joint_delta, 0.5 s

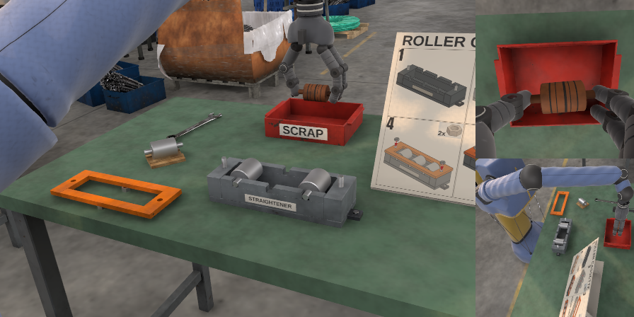R joints 120 4 -133 61 -68 45 -135, 976 -42 953, 0 0 -100, 17 -98 0, 84, tips 0 -43 177, 15 62 179, -15 64 178. Torso joints 514. Base. Camera 63 -713 1306, 63 65 -42, 69 -72 -8

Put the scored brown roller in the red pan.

R486509509516509474524485t500522495i500472498m500500500 B500500500
